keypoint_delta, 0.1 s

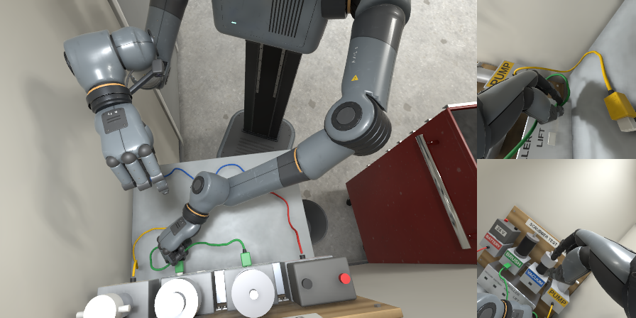R -139 421 124, 23 81 -54, 30 -59 -75, 7, tips 17 30 124, 25 63 125, 6 44 75, -13 40 67. L -164 734 9, 4 78 -63, 85 30 42, 0, tips 17 -36 123, 24 -56 124, 6 -44 66, -13 -40 58. Base. Camera 792, -1 93 37, 100 1 0

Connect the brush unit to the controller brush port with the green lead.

R500500502499501499499501499t500499500i500499500m500500499r500500500 L509501481502498500503498499t501487496i499512495m500500498r500500499 B500500500
